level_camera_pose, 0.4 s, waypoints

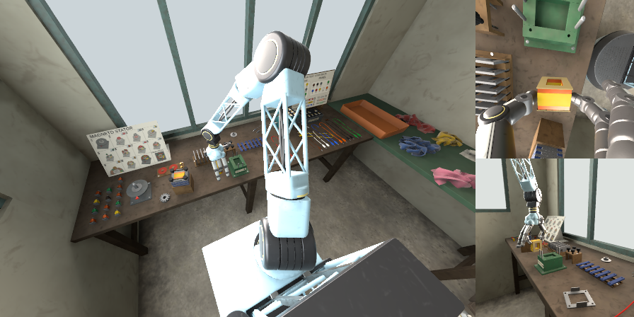R -130 793 628, 0 100 0, 45 0 -89, 56, tips 0 -42 176, 30 96 176, 0 37 178, -30 98 175. Camera 925, 0 76 65, 100 0 0
R467698407500600500545500411056t500500500i500500500m500500500r500500500

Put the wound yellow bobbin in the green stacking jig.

R470681408500600500524500403041t500526493m500463488
